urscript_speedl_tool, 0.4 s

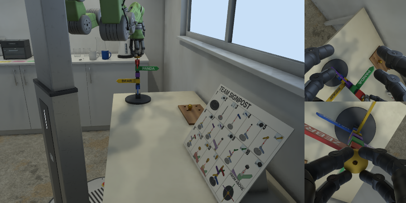R -93 239 1490, 0 100 0, -54 0 84, 5, tips 19 -9 145, 18 12 146, -18 13 145, -18 -13 146. L -91 129 1733, 57 81 -15, 67 -56 -48, 55, tips 18 36 146, 18 -36 146, -18 -36 147, -18 36 146. Base. Camera 538, 0 34 94, 100 0 0

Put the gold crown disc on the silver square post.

speedl(in_tool([0.000, 0.000, 0.010, 0.00, 0.00, 0.00]), a=5) # right
rq_move(255) # right
set_thumb([0.000, 0.000, 0.000]) # right
set_index([0.000, 0.000, 0.000]) # right
set_middle([0.000, 0.000, 0.000]) # right
set_ring([0.000, 0.000, 0.000]) # right
speedl(in_tool([0.000, 0.000, 0.000, 0.00, 0.00, 0.00]), a=5) # left
rq_move(142) # left
set_thumb([0.000, 0.000, 0.000]) # left
set_index([0.000, 0.000, 0.000]) # left
set_middle([0.000, 0.000, 0.000]) # left
set_ring([0.000, 0.000, 0.000]) # left
set_base([0.000, 0.000, 0.000])
